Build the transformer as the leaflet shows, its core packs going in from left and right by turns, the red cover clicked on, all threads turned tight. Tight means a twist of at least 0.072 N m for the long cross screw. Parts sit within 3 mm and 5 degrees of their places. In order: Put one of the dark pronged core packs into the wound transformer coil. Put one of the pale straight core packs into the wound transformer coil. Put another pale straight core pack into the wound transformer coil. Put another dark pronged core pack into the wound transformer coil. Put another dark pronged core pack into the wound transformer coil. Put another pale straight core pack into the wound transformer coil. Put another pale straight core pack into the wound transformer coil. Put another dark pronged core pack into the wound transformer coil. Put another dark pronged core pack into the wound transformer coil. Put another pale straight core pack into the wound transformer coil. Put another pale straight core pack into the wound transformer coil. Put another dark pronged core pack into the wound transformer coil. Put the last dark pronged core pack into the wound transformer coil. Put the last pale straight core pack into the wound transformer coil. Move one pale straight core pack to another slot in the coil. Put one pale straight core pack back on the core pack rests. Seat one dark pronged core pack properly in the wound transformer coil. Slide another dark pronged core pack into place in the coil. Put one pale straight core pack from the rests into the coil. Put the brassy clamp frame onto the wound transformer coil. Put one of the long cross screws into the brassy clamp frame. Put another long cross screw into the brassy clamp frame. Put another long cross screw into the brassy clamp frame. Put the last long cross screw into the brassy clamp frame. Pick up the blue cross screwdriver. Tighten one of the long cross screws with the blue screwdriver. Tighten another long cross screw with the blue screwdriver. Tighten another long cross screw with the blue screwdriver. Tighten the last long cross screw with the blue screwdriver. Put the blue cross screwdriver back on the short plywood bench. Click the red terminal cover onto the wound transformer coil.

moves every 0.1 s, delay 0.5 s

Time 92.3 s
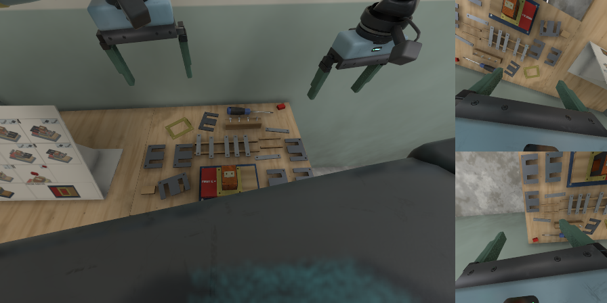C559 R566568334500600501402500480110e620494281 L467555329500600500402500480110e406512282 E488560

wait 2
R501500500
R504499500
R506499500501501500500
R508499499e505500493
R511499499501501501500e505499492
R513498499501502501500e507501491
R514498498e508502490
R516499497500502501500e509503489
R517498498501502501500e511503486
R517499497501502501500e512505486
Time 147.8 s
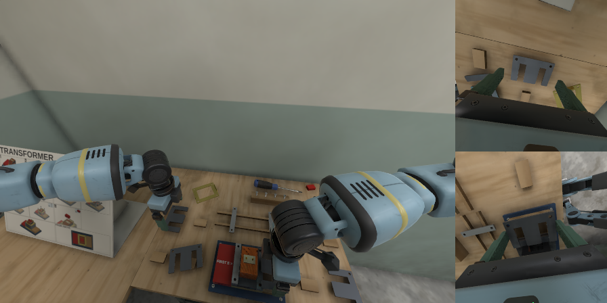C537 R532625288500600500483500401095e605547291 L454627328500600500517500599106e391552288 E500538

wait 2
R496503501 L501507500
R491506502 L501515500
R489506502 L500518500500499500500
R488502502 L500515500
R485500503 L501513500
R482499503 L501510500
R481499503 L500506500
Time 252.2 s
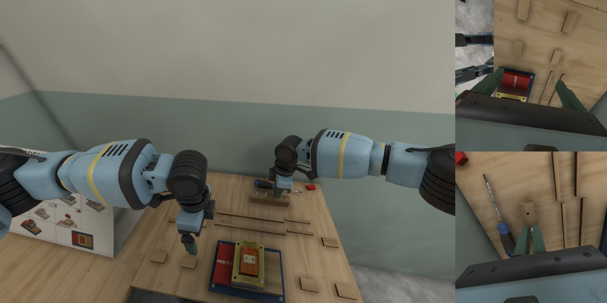C537 R549627348500600500482500402008e598547295 L483609305500600500516500599106e406550296 E500538

R498478488e506483496
R496488479
R495497472
R494499470
R492500469
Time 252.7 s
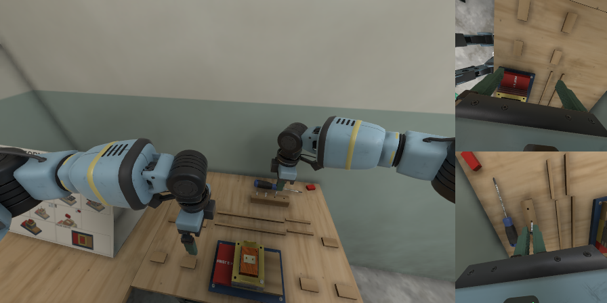C537 R549615347500600500482500402008e600542294 L483609305500600500516500599106e406550296 E500538

R488499467
R484498465e502493498
R478497462
R475497459
R474497458500499500500
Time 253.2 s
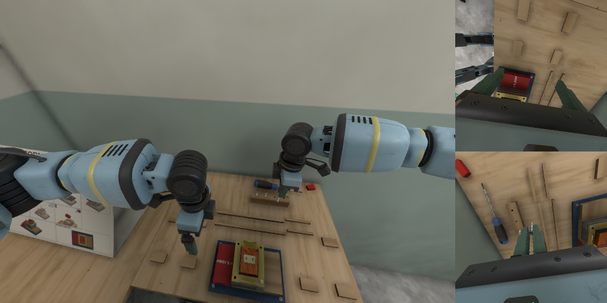C537 R546610334500600501482501402008e606537291 L483609305500600500516500599106e406550296 E500538

R476497461
R479497466e484495507
R484501475e487496506
R491506485
R496507493
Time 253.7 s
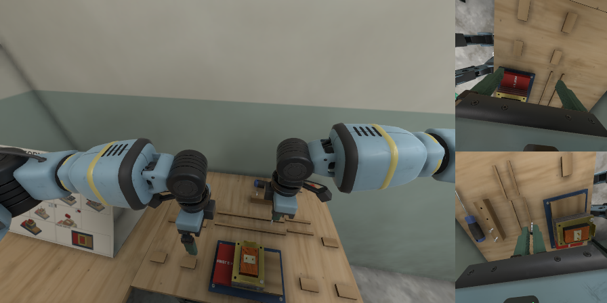C537 R535609313500600501482501402008e606534290 L483609305500600500516500599106e406550296 E500538

hold
R500501500
hold
hold
hold
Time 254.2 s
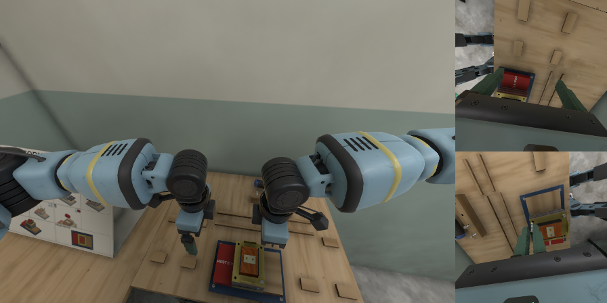C537 R526609299500600501482501402008e600533293 L483609305500600500516500599106e406550296 E500538

R499504501500500499500
R499508501
R499508500
R500505500
R500503500
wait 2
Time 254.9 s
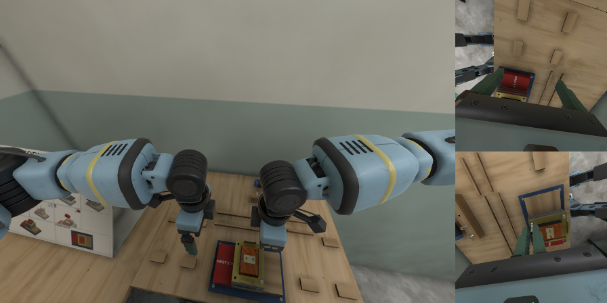C537 R526611299501600500482500402008e599534293 L483609305500600500516500599106e406550296 E500538

hold
R500504500
R500509500
R500511500
R500510500
R500510500
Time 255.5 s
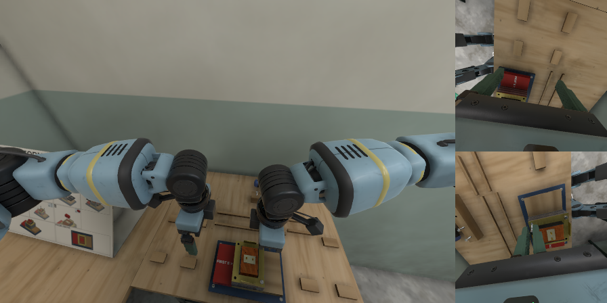C537 R526613299501600500482500402008e598535294 L483609305500600500516500599106e406550296 E500538

R500510500
R500509500
R500507500
R500504500
hold
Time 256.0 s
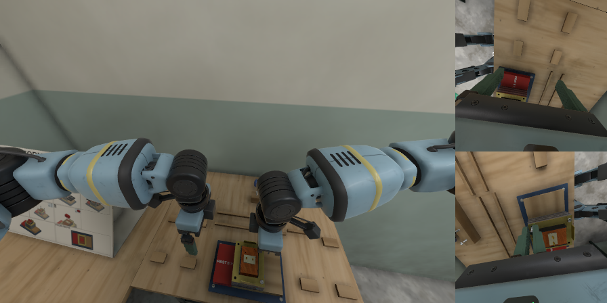C537 R526618299501600500483500402008e598538294 L483609305500600500516500599106e406550296 E500538

hold
R500500500500500500522
hold
hold
hold
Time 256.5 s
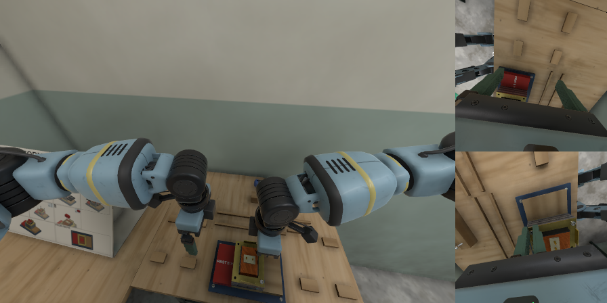C537 R526621299501600500482500402008e597541295 L483609305500600500516500599106e406550296 E500538

R501495503 L497496501
R502487509 L491489502
R504487520e502489498 L481490503
R507495533 L471502504
R510502544 L469509504e474501486
R512505551 L476508504e480500488
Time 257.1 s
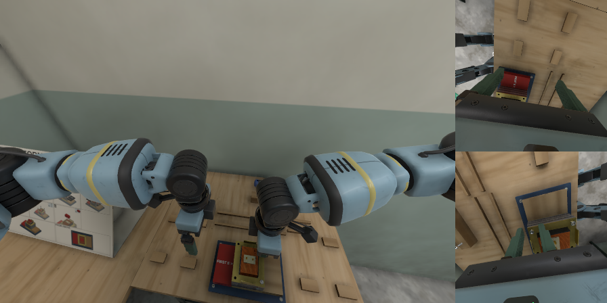C537 R526621299501600500482500402030e598541295 L483609305500600500516500599106e406550296 E500538

R512505554 L486504503
R512505554
R512506551 L499501500
R512505550e485508506 L500500500
R509504540500499500500e485506506
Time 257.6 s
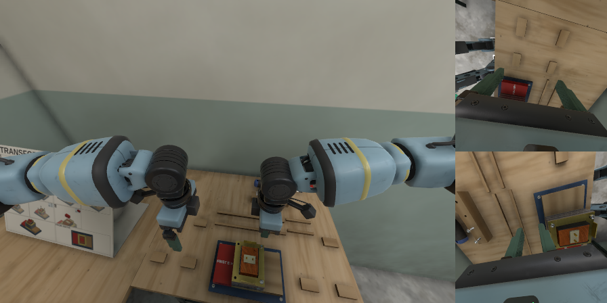C537 R529618313501600500482500402030e599538294 L472608306500600500516500599106e396549291 E500538

R506503528e488505504
R503502515
R501499507
hold
hold
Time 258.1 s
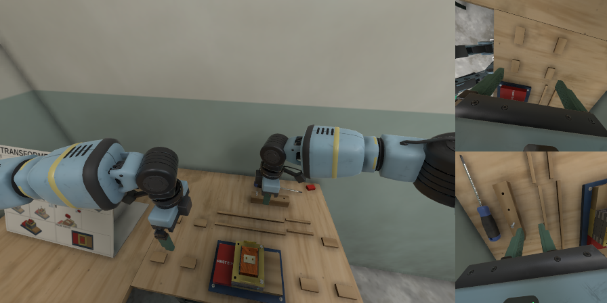C537 R536621344501600500483500402030e592544297 L468609307500600500516500599106e393550289 E500538

hold
hold
R500506499
R501512498500501501500
R501514499
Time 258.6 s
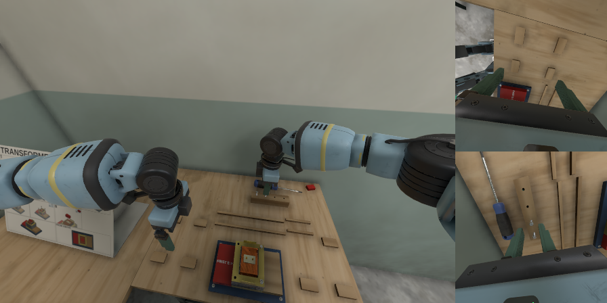C537 R538622350501600500483500401030e590545298 L468609307500600500516500599106e393550289 E500538

R501510500500500500500
R500506500
hold
hold
hold
hold
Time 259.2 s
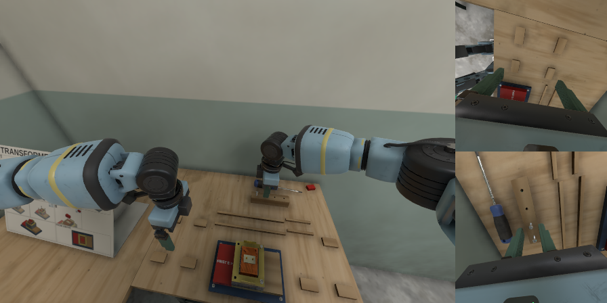C537 R538626350500600500482500402030e590548298 L468609307500600500516500599106e393550289 E500538

R499500500500500500478
hold
R500500500
hold
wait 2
R500495500500500500497
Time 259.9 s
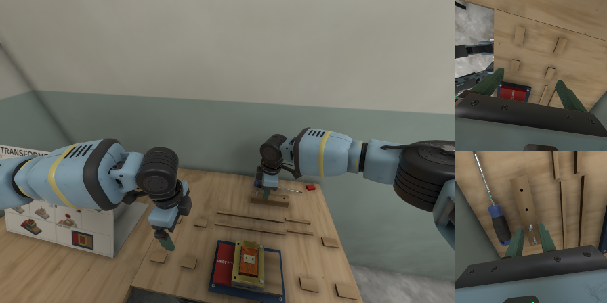C537 R538627350500600500483500401030e590548298 L468609307500600500516500599106e393550289 E500538

R500486500
R500477500
R500474500
R499474498e503483499
R497473495
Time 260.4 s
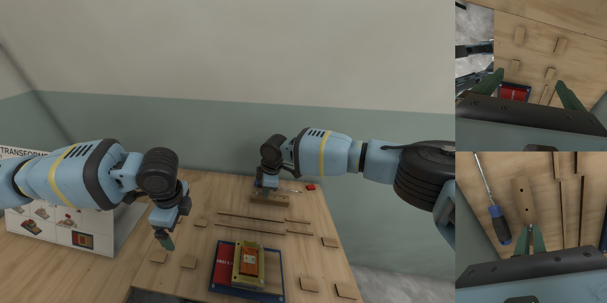C537 R538627350500600500483500401008e590549298 L468609307500600500516500599106e393550289 E500538

R493477486
R488484476
R483492465
R479494458e504489497
R478494455e501488498
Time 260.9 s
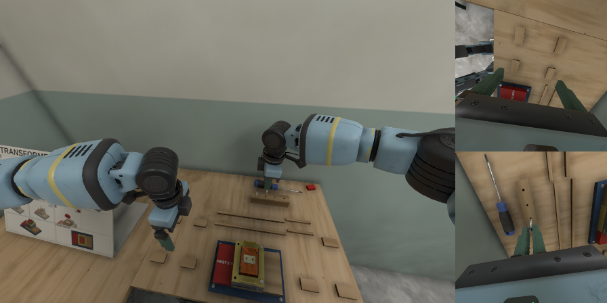C537 R538614349500600500483500402008e591542297 L468609307500600500516500599106e393549289 E500538

R478493454e498490499
R477494454e494493501
R477493455e491492502
R477493454e488492503
R476493454500500500500e483492504
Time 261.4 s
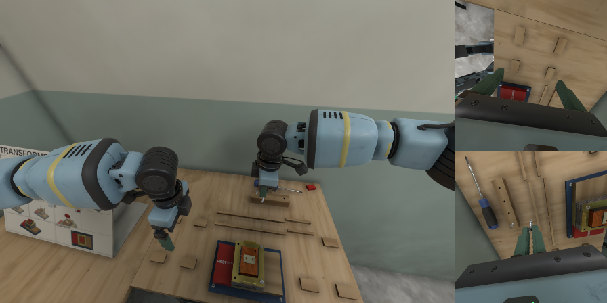C537 R529607332500600500483500401008e594536296 L468609307500600500516500599106e393549289 E500538

R477494455e482491504
R477493455
R480496459
R484502467
R488509477 L500500500
